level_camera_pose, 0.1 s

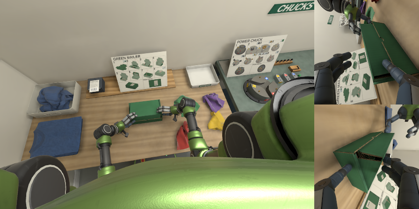R 32 889 347, -87 50 6, -50 -87 3, 71, tips 0 -44 145, 12 45 147, -12 43 146. L -161 841 284, 70 32 64, -23 95 -21, 72, tips 0 46 145, 12 -43 146, -12 -43 147. Base. Camera 1785, 0 91 42, 100 0 0
R508722337413550506450413503071t500500500i500500500m500500500 L460710321570532564477595479072t500500500i500500500m500500500 B500500500

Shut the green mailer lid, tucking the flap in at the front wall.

R509726335419559505442419504069i500497500 L453708319583531546473595485070t500498500
